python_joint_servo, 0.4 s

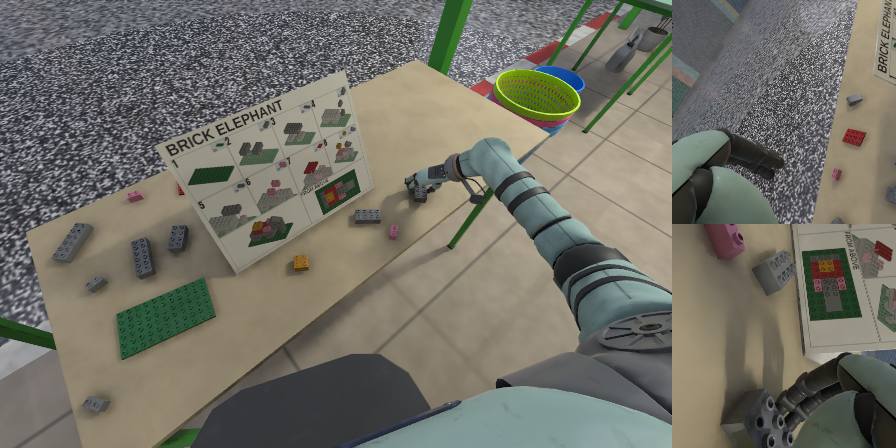R joints 25 47 -10 70 100 -70 -64, 533 -404 18, 30 -13 -95, 40 92 0, 28, tips 13 16 105, 18 57 106, 3 58 105. L joints 45 100 -14 107 127 -87 37, 449 381 408, 0 0 -100, -95 30 1, 81, tips 13 10 103, 18 -89 104, 3 -90 105. Torso joints 269. Base. Camera 115 -22 605, 53 -19 -83, -29 -96 3
right.servo_j([0.434, 0.829, -0.172, 1.221, 1.750, -1.229, -1.118])
right.gripper.move(0.028)
right.move_thumb(0.013, 0.016, 0.105)
right.move_index(0.018, 0.057, 0.106)
right.move_middle(0.003, 0.058, 0.105)
left.servo_j([0.789, 1.748, -0.237, 1.866, 2.223, -1.522, 0.644])
left.gripper.move(0.081)
left.move_thumb(0.013, 0.010, 0.103)
left.move_index(0.018, -0.089, 0.104)
left.move_middle(0.003, -0.090, 0.105)
torso.move(0.269)
base.move(0.000, 0.000, 0.000)

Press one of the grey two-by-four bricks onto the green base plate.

right.servo_j([0.438, 0.873, -0.171, 1.299, 1.757, -1.245, -1.006])
right.gripper.move(0.011)
right.move_thumb(0.016, 0.046, 0.095)
right.move_index(0.017, 0.040, 0.099)
right.move_middle(0.003, 0.049, 0.102)
left.servo_j([0.786, 1.750, -0.235, 1.867, 2.223, -1.520, 0.643])
